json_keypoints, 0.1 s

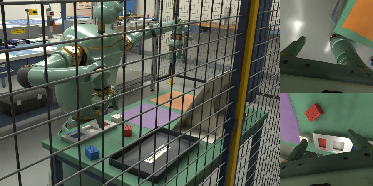R 450 -406 91, 1 31 -95, 4 -95 -31, 110. L 414 391 177, 0 0 -100, 0 -100 0, 110. Base. Camera 1129 -1452 615, -43 84 -32, 88 47 3
{"right": {"points": [448.9, -444.2, 204.5, 447.6, -344.8, 111.1, 452.9, -468.1, 70.2]}, "left": {"points": [414.0, 391.2, 297.0, 414.0, 326.2, 177.0, 414.0, 456.2, 177.1]}, "base": [0.0, 0.0, 0.000]}

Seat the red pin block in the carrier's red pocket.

{"right": {"points": [468.7, -418.8, 207.6, 457.3, -324.2, 110.0, 476.9, -447.7, 74.5]}, "left": {"points": [414.3, 391.8, 296.3, 414.3, 326.8, 176.3, 414.2, 456.8, 176.3]}, "base": [0.0, 0.1, 0.000]}
